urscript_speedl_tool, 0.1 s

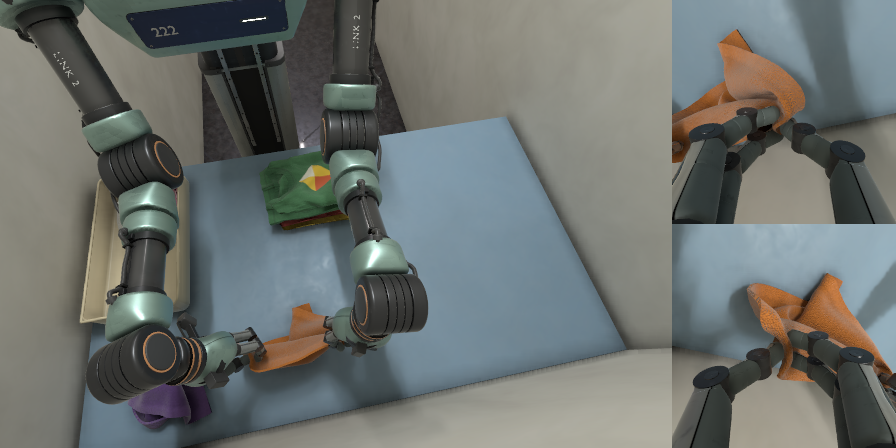R -158 623 9, 32 95 4, 69 -26 67, 0, tips 0 -7 142, 12 10 145, -12 10 145. L 19 614 35, -19 97 -12, 95 15 -26, 0, tips 0 4 144, 12 -12 144, -12 -7 148. Base. Camera 760, 0 92 40, 100 0 0

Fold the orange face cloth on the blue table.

speedl(in_tool([-0.005, 0.006, -0.024, 0.00, 0.00, 0.00]), a=5) # right
rq_move(255) # right
set_thumb([0.000, 0.000, 0.000]) # right
set_index([0.000, 0.000, 0.000]) # right
set_middle([0.000, 0.000, 0.000]) # right
speedl(in_tool([-0.002, -0.008, -0.025, 0.00, 0.00, 0.00]), a=5) # left
rq_move(255) # left
set_thumb([0.000, 0.000, 0.000]) # left
set_index([0.000, 0.000, 0.000]) # left
set_middle([0.000, 0.000, 0.000]) # left
set_base([0.000, 0.000, 0.00])
